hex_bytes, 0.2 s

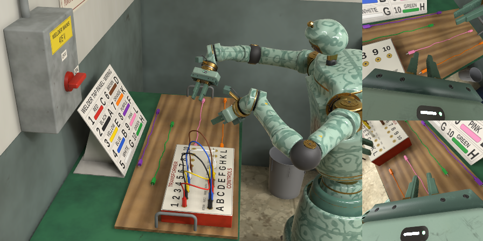R 76 843 1747, -36 70 -62, -87 -1 49, 22. L 144 842 1548, -57 64 51, 66 0 75, 22. Base. Camera 993, 0 48 88, 100 -1 0

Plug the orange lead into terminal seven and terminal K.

7FC8017FC800800800CDB803800805800800800CDB7B165674F
